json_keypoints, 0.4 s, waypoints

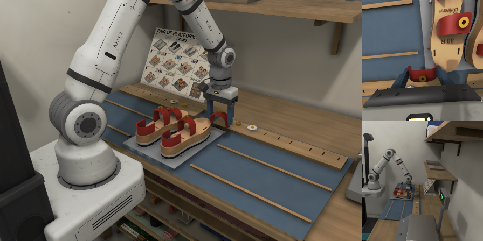R 524 -117 861, 1 0 -100, 5 100 0, 70. Base. Camera -320 -633 1390, 68 56 -48, 62 -78 -3
{"arm": {"points": [523.6, -116.4, 981.4, 522.3, -161.5, 861.5, 526.4, -72.0, 861.3]}, "base": [0.0, 0.0, 0.000]}

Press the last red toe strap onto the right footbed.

{"arm": {"points": [494.5, -50.0, 976.0, 492.4, -89.5, 855.9, 496.7, -9.8, 856.1]}}
